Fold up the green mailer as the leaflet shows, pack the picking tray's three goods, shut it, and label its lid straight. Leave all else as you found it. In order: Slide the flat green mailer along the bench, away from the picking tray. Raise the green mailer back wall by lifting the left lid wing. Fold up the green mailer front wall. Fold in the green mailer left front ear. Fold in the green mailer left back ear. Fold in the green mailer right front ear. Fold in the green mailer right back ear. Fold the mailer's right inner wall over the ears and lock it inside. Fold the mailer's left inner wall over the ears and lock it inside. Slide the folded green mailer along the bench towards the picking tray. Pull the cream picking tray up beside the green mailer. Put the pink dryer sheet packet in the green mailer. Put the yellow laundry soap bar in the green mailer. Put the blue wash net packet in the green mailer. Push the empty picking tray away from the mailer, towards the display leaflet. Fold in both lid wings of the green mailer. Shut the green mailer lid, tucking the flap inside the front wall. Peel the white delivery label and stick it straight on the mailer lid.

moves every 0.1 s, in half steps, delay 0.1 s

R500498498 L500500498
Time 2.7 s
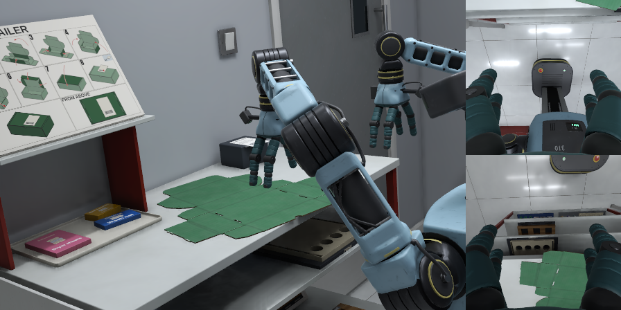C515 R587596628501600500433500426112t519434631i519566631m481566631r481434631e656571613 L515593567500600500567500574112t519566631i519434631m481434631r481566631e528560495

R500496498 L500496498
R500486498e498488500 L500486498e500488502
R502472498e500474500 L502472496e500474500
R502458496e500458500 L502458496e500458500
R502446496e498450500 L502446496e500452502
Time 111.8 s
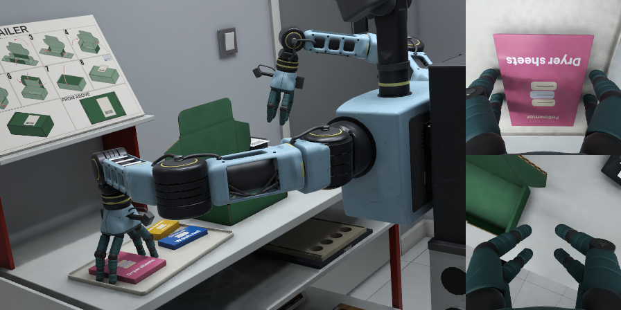C515 R521589689474596507526500597028t519478631i519522631m481522631r481477631e610555684 L429635565500600500445500417112t519565631i519435631m481435631r481565631e471576502

Lt500487500i500512500m500512500r500488500
Lt500488500i500512500r500488500
Lt500495500i500510500m500510500r500489500
Lt500497501i500504501m500503501r500498501
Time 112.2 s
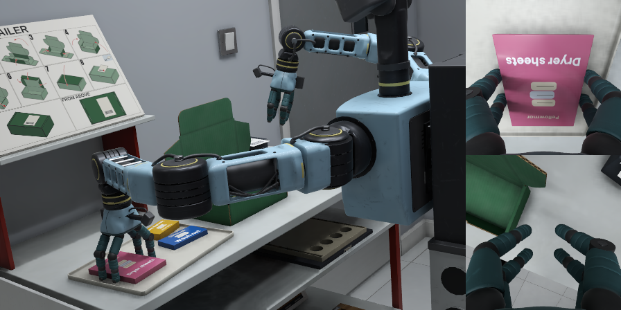C515 R521589689474596507526500597028t519478631i519522631m481522631r481477631e610555684 L429635565500600500445500417097t519556630i519443631m481443631r481556631e471576502

Lt500491502i500512503m500512503r500490503
Lt500485502i500520503m500520503r500481503
Lt500485502i500522503m500522503r500479503
hold
Lr500481502
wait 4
L502496500
L502478500
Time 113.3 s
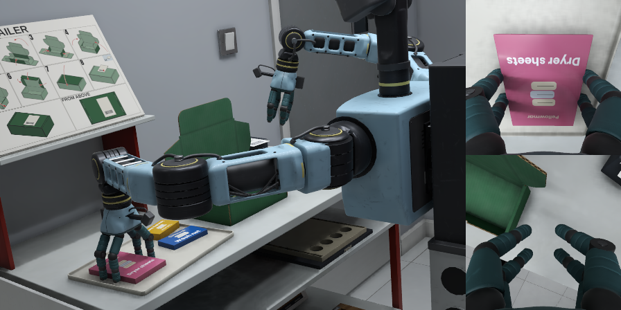C515 R521589689474596507526500597028t519478631i519522631m481522631r481477631e610555684 L429635565500600500445500417093t519554631i519445632m481445632r481555632e472576502

L502452500
L502416500
L504394500
L504416500
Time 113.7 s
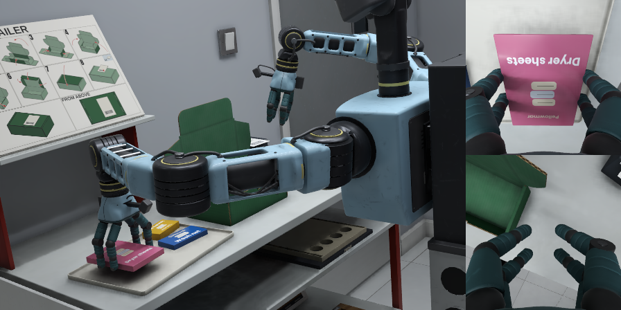C515 R521589689474596507526500597028t519478631i519522631m481522631r481477631e610554684 L429623565500600500445500417093t519554631i519445632m481445632r481555632e472574502

L504454500
L502486500
hold
hold
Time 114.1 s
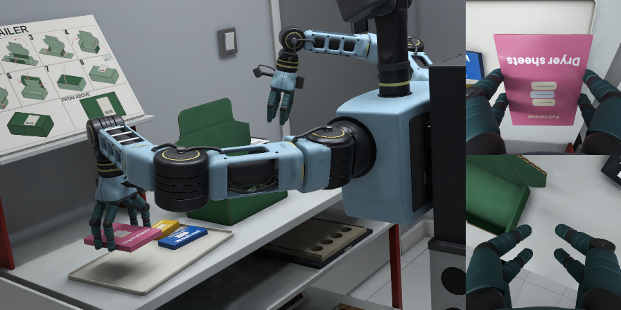C515 R521589689474596507526500597028t519478631i519522631m481522631r481477631e610555684 L429618565500600500445500417093t519554631i519445632m481445632r481555632e471572502

L532492538498502500500
L562486579498504500500
L586480612500506500500
L592480619500506500500
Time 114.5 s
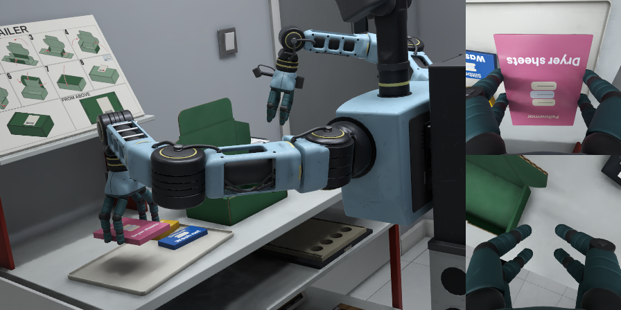C515 R521589689474596507526500597028t519478631i519522631m481522631r481477631e610554684 L437616576500600499443499418093t519554631i519445632m481445632r481555632e469571508

L592480617500506500500e484480579
L592480615500506500500
L592480615502506500500
L592480617502506500500
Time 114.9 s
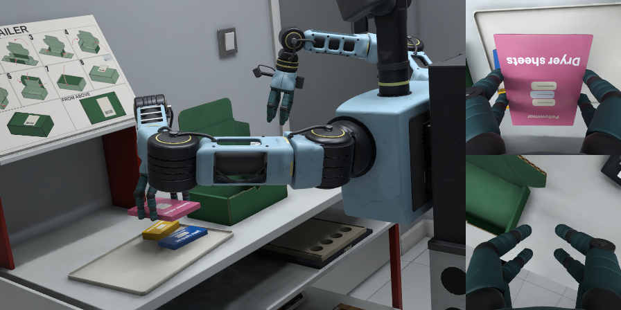C515 R521589689474596507526500597028t519478631i519522631m481522631r481477631e610554684 L452613597500600499440499420093t519554631i519445632m481445632r481555632e467568523

L592482617502506500500
L590484620502506500500
L586490622502506500500
L582494624
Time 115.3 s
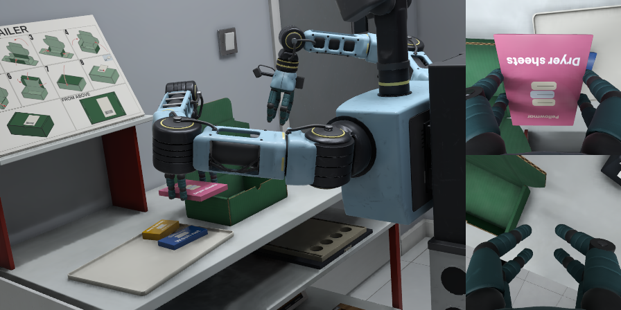C515 R521589689474596507526500597028t519478631i519522631m481522631r481477631e610554684 L466610616500600499438499422093t519554631i519445632m481445632r481555632e467566538

L580498624
L580500624502502500500
L580502624
L576506618504502500500
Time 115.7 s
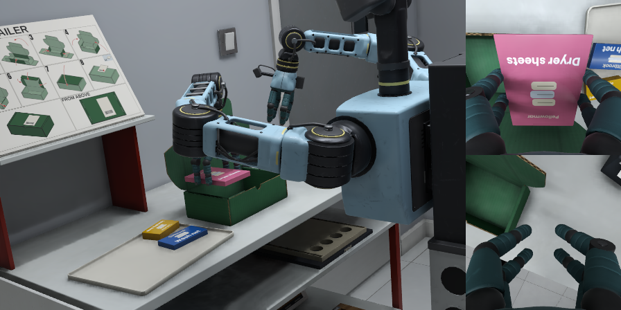C515 R521589690474596507526500597028t519478631i519522631m481522631r481477631e610554684 L482610641500600498436499423093t519554631i519445632m481445632r481555632e478565566

L550522584
L520544545504502502500
L501570512
L494584500
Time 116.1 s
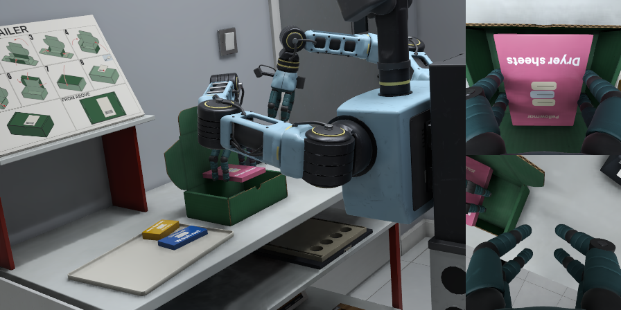C515 R521589690474596506526500597028t519478631i519522631m481522631r481477631e610554684 L488617652500600499435499424093t519554631i519445632m481445632r481555632e486568576

L498588496
L500582498
L500566498
L500546496t500489502i500515502m500515502r500486502
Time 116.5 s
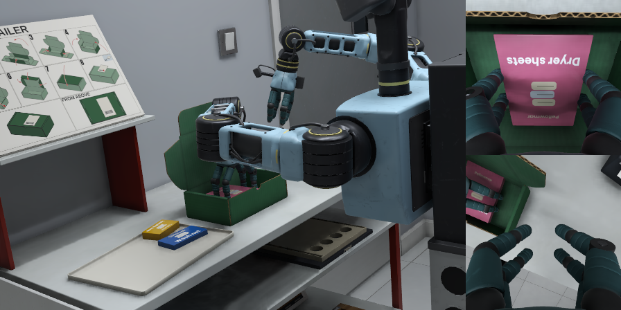C515 R521589690474596506526500597028t519478631i519522631m481522631r481477631e610554684 L487630653500600499435499424093t519554631i519445632m481445632r481555632e485573576

L500524496t500496501i500505501m500505501r500495501
Lt500501500i500499500m500499500r500501500
Lt500503500i500497500m500497500r500503500
Lt500505500i500496500m500496500r500505500
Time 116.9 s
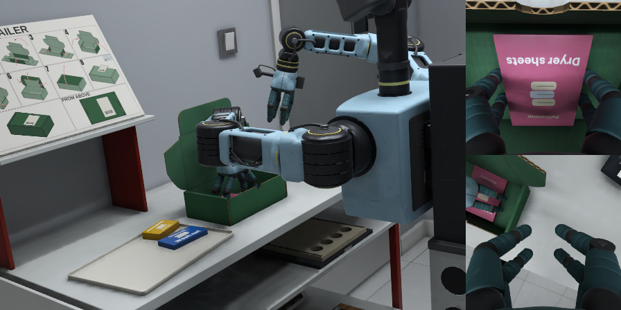C515 R521589690474596506526500597028t519478631i519522631m481522631r481477631e610554684 L487635652500600499435500424098t519557631i519442632m481442632r481557632e484576576

Lt500509500i500493500m500492500r500508500
Lt500507500i500495500
Lt500503499m500495499r500503499
Lm500500499
